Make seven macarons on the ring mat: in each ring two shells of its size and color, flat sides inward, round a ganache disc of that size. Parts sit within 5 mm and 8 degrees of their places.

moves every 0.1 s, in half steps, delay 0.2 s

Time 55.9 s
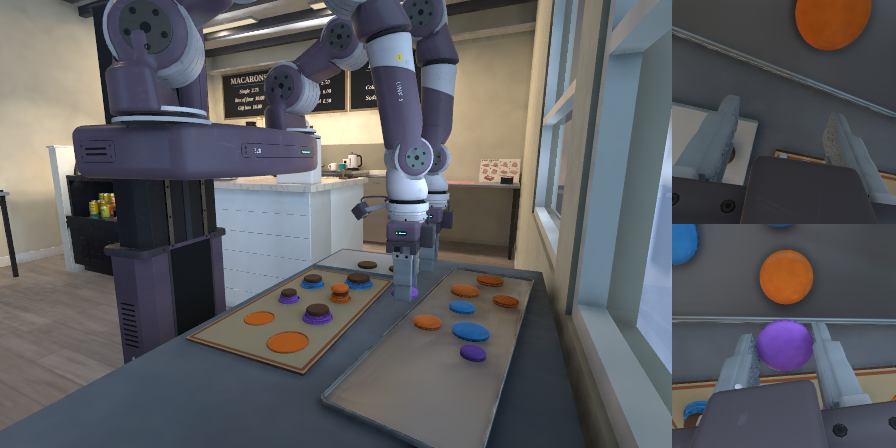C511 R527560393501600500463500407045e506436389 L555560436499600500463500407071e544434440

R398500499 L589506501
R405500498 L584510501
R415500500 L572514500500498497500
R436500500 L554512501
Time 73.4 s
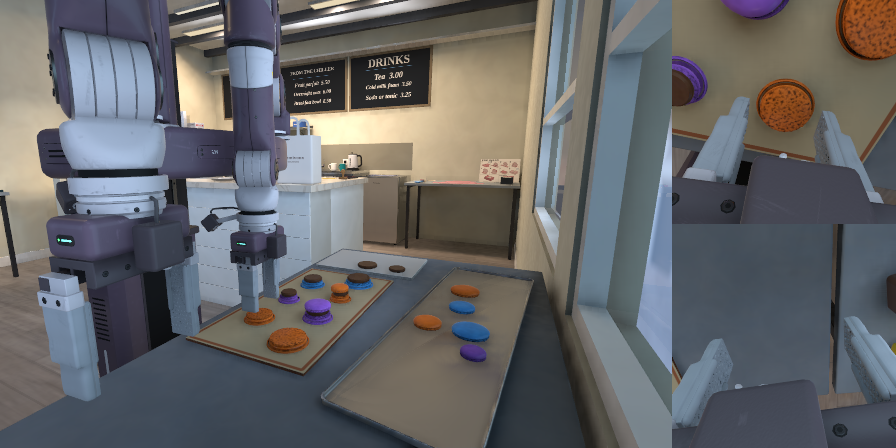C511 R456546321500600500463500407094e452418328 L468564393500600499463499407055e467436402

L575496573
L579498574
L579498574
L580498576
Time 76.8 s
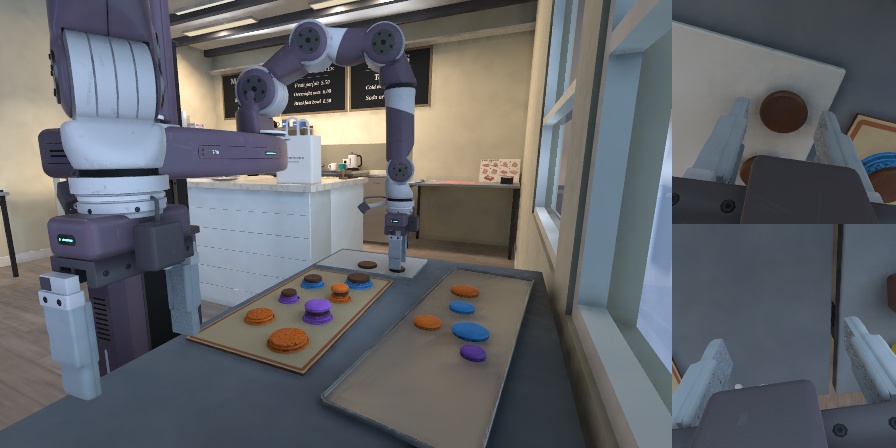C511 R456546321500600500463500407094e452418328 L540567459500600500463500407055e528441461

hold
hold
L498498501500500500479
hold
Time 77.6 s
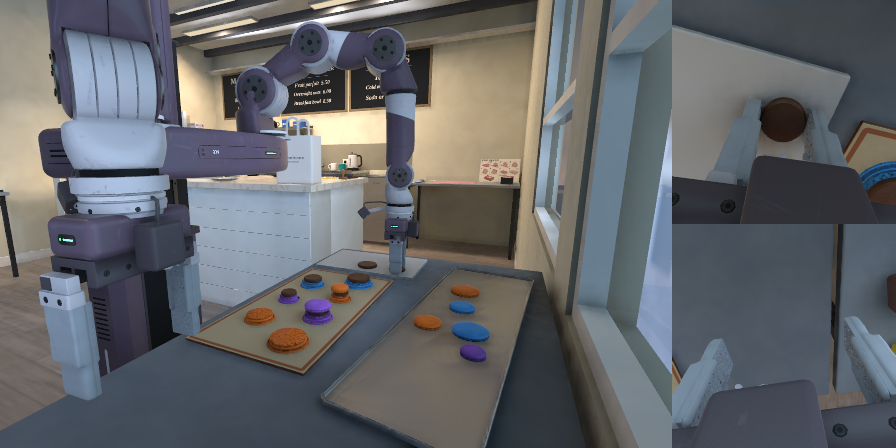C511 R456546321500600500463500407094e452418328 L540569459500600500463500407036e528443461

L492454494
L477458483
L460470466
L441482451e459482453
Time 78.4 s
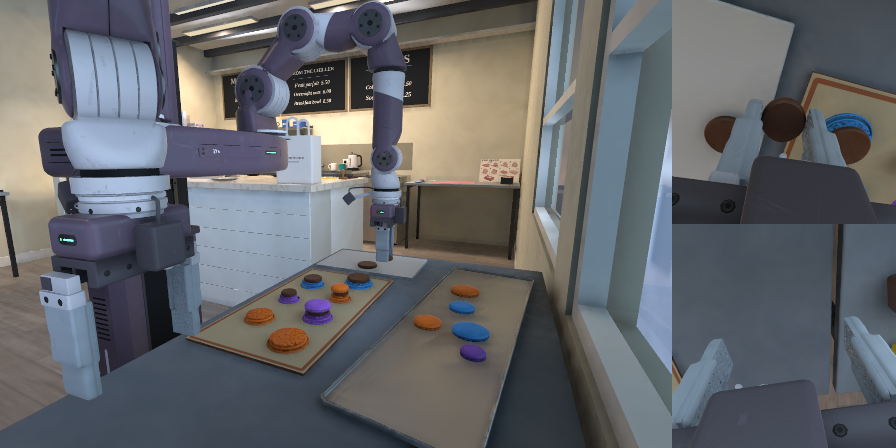C511 R456546321500600500463500407094e452418328 L528559448500600500463500407035e519433451

L418498428e420500440
L420498427e420500443
L421496426e418500447
L424496426e420500448
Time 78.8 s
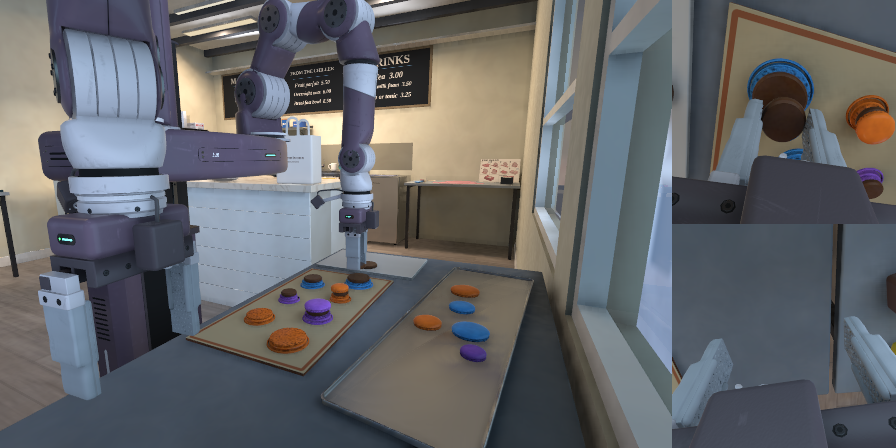C511 R456545321500600500463500407094e452418328 L511560433501600500463501407035e504433437

L421496426e422500448
L421498426497500500500e424500447
L420498424e424502447
L421498423e427500447
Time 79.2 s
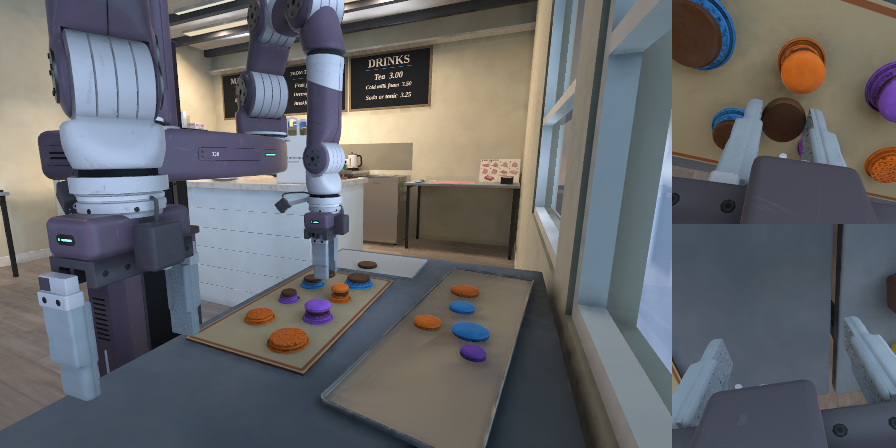C511 R456546321500600500463500407094e452418328 L494559418501600501463501407035e489433424

Re499500498 L423496424e431500443
L428496430
L440498444
L457500460
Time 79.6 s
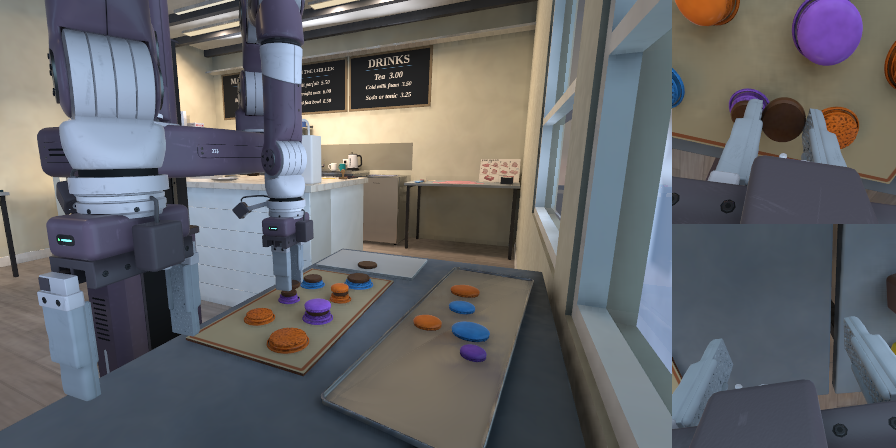C511 R456546321500600500463500407094e452418328 L477559403501600500463500407035e474433410

L475498474
L489498488
hold
hold
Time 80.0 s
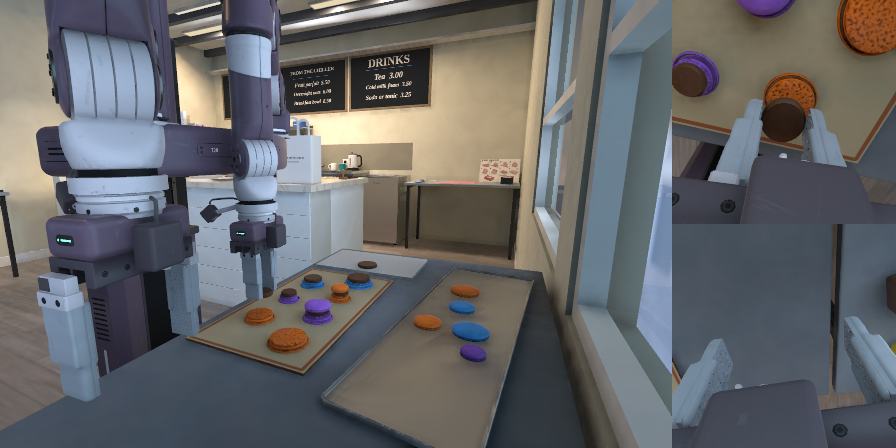C511 R456546321500600500463500407094e452418328 L467559394501600500463500407035e466433403

hold
L497522500
L496542498
L496540501
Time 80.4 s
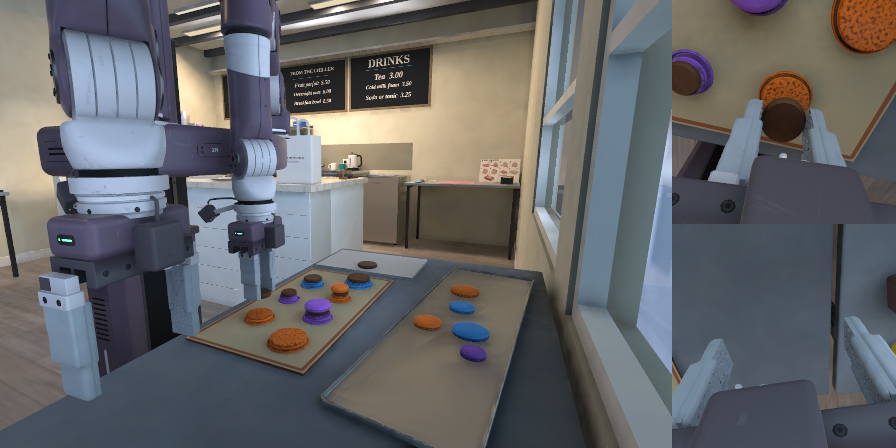C511 R456546321500600500463500407094e452418328 L467559393500600499463500407035e465433403

L498524501
L500512503
L500504503500500500514
hold
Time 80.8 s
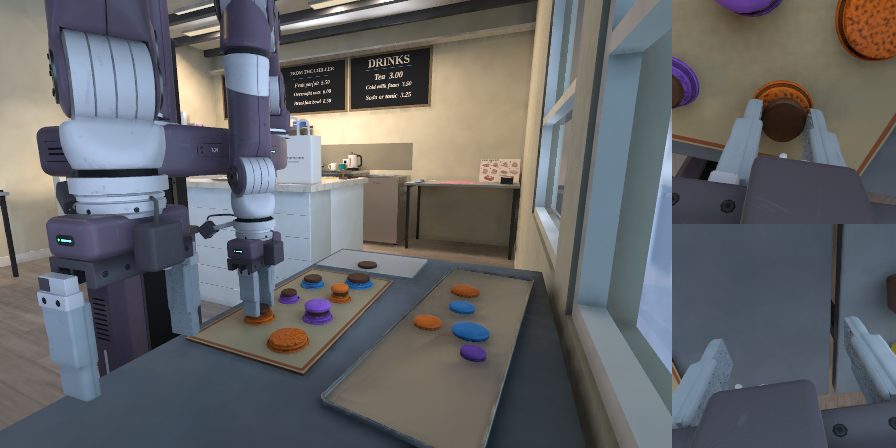C511 R456546321500600500463500407094e452418328 L466566393500600500463500407035e465441402

hold
hold
L498494501
L500478503
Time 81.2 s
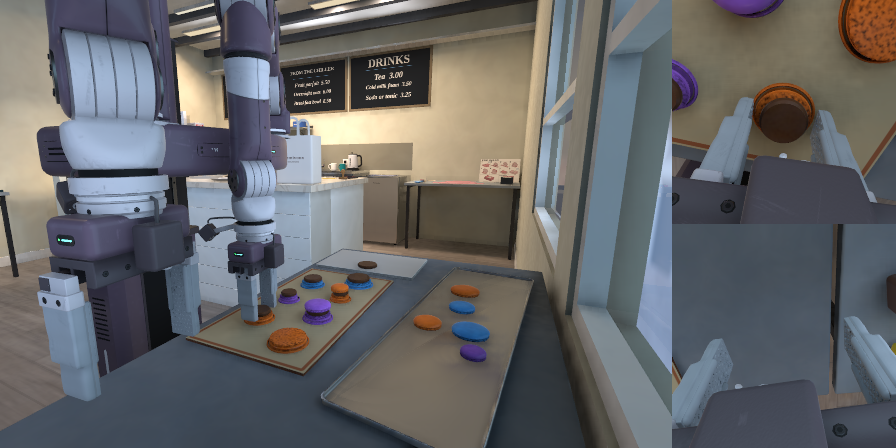C511 R456546321500600500463500407094e452418328 L466567393500600500463500407049e465441402

L504464502
L520462504
L539470508500500500511
L563482511
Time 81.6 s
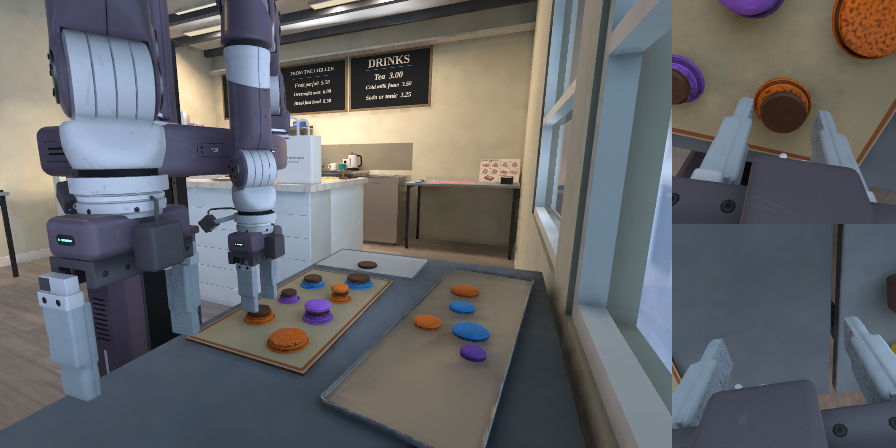C511 R456546321500600500463500407094e452418328 L467562393500600500463500407049e465437402

L580492512
L586498512
L584500511
L573500510
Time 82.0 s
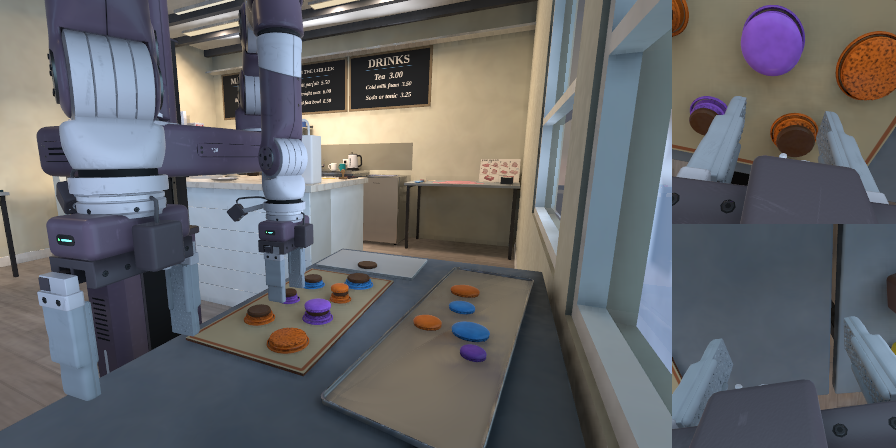C511 R456546321500600500463500407094e452418328 L481559394500600499463499407060e476433403

L557502511500500500500
L547502512
L546500510
L549500510
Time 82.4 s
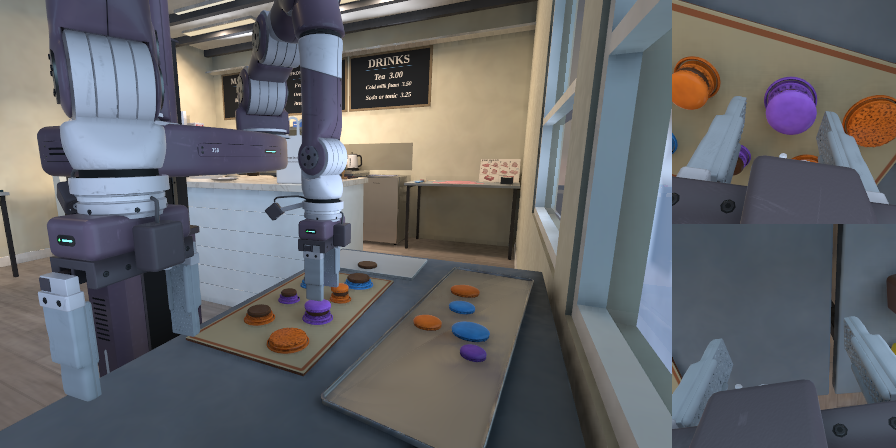C511 R456546321500600500463500407094e452418328 L496559395499600499463499407060e490433405

L569500511
L590500511
L603500514
L605500514
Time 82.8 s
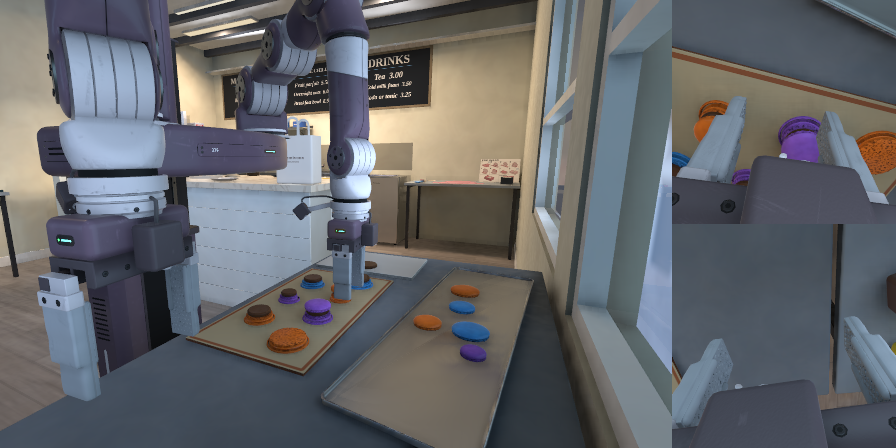C511 R456546321500600500463500407094e452418328 L509559397499600499463499407060e499434409

L605498514
L604498512
L606504511
L604508512
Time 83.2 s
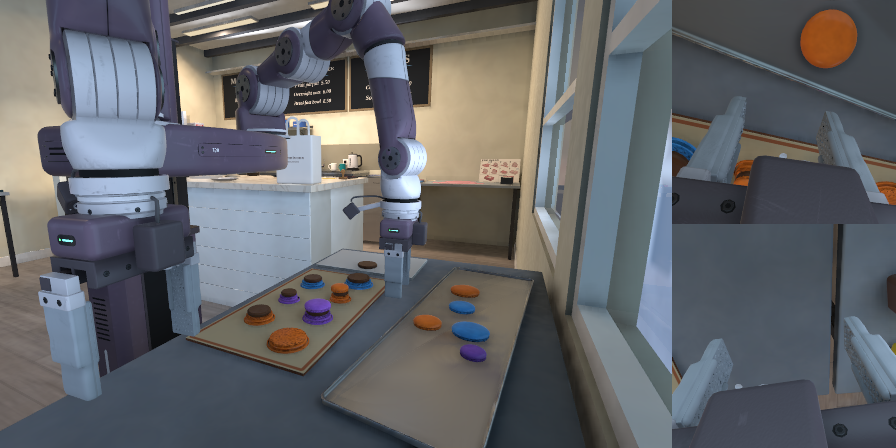C511 R456546321500600500463500407094e452418328 L532559399499600500463499407060e511437417

L597512510
L585514508
L563512505500500497500
L539510505
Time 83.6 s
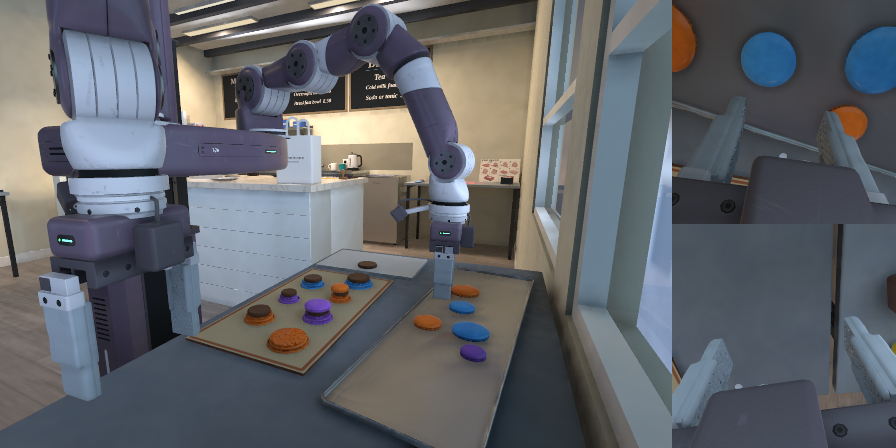C511 R456546321500600500463500407094e452418328 L550561401499600500463499407060e520446424

L518504503
hold
L500498500
hold
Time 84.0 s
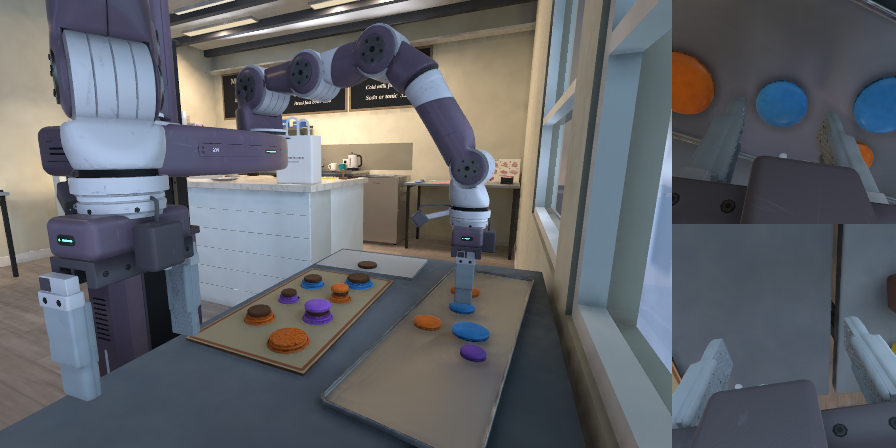C511 R456546321500600500463500407094e452418328 L560563402500600500463500407060e523453427

L498502501
L500518503
L500532506
L498532507
L498522504
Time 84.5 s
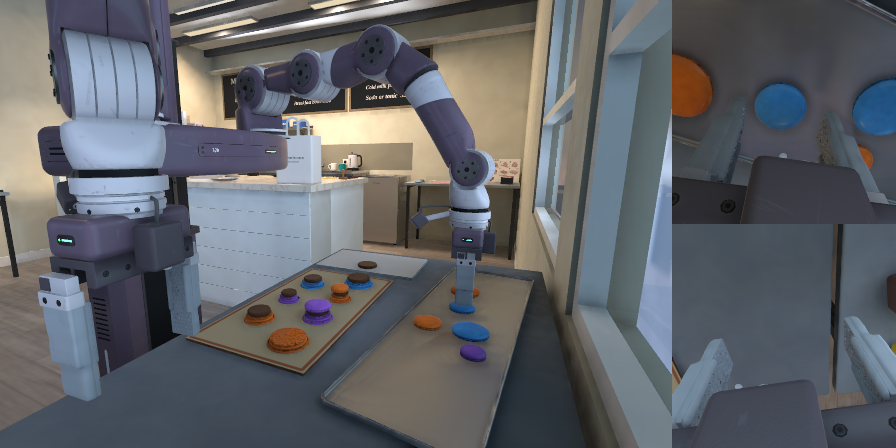C511 R456546321500600500463500407094e452418328 L560564402500600500463500407060e523454427

hold
L498502501
hold
L498498501500500500483
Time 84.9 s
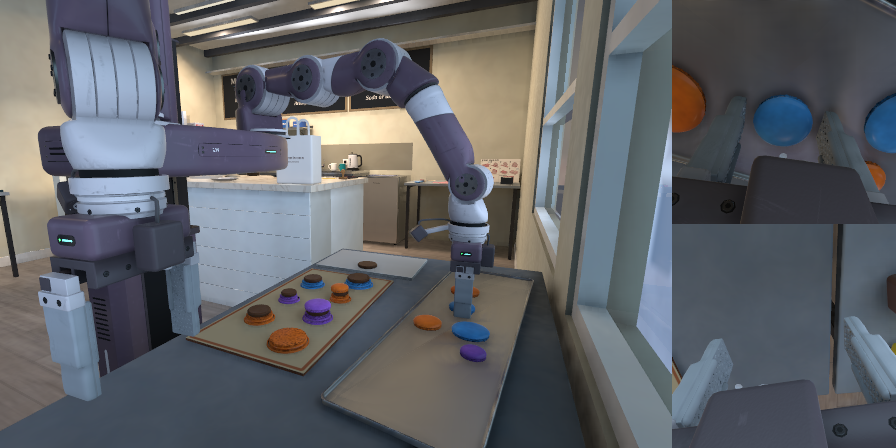C511 R456546321500600500463500407094e452418328 L560570402500600500463500407060e523459427

hold
hold
hold
R501498504500500500460 L498494504
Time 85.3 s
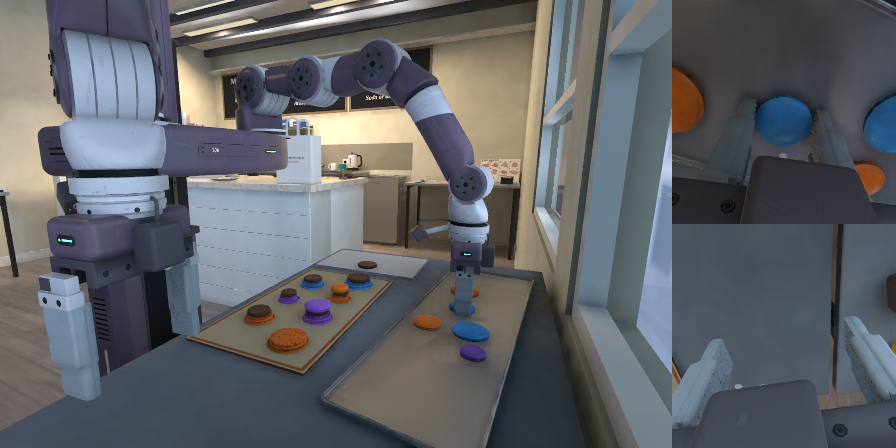C511 R456546321500600500463500407094e452418328 L560570402500600500463500407045e523459427

R514500509500500500460 L498474504
R531504518500500500466 L495452504
R554506527 L484450509
R571510539 L468460515
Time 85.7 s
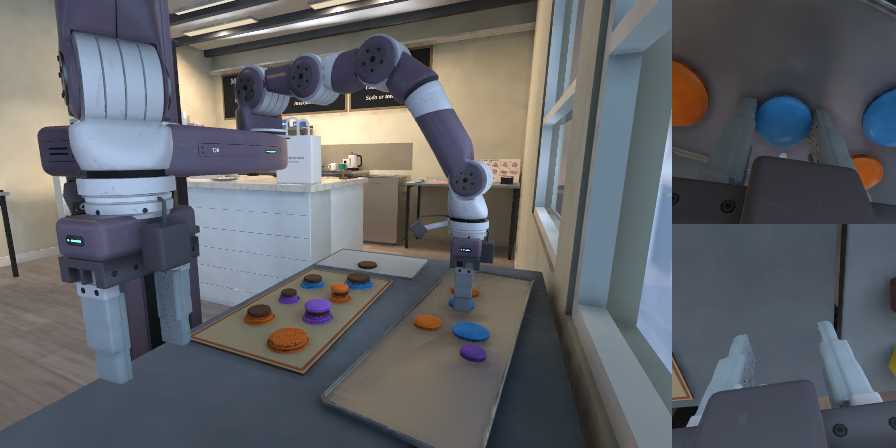C511 R458546322500600500463500407049e453419328 L560566402500600500463500407044e523457427

R584512544 L449476527
R590514548 L433488533
R593514548e562522555 L421494538e495476497
R593512548 L418496540e486462499
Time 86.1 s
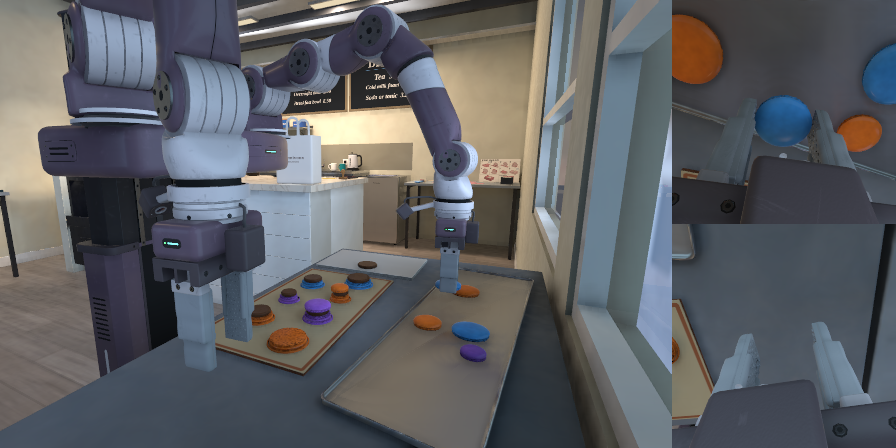C511 R474548328500600500463500407045e465421335 L552560406501600500463500407044e521445427

R595512550 L417496541
R596512549 L417496539
R595514547 L417500539
R593512546 L418498537
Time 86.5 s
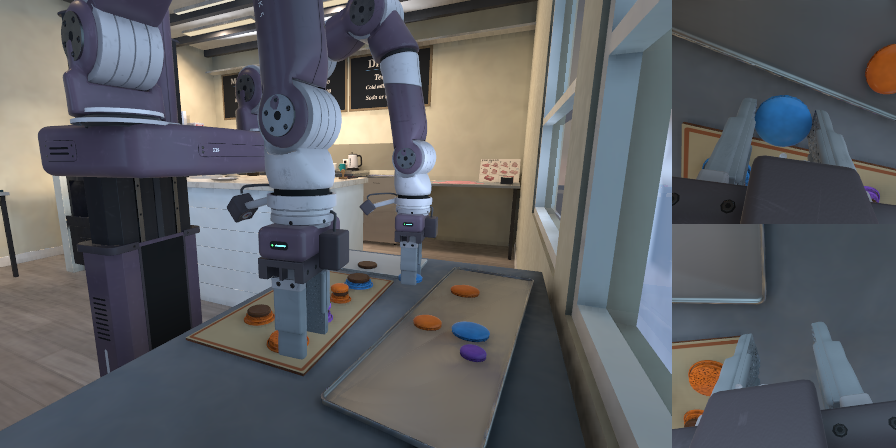C511 R493552338499600500463499407045e478425346 L536559414501600500463500407044e518437427

R587510544 L423500536
R581510541 L428500534
R580510539 L430498535
R585512542 L425498536
